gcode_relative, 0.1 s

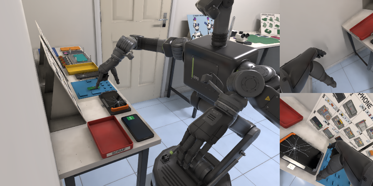R 465 -302 873, 0 0 -100, 100 -4 0, 72, tips 15 -12 123, 15 106 124, 6 43 75, -10 40 67, -21 39 61. L 453 301 939, 0 0 -100, -100 0 0, 96, tips 15 12 123, 21 -106 124, 4 -106 125, -13 -107 122, -28 -104 102. Base. Camera 815 553 1341, -47 -73 -49, -85 52 6

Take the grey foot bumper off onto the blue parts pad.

T1 G91 G1 X-0.9 Y2.8 Z-3.0 A-0.1 B-0.2 C-0.3 S71.3
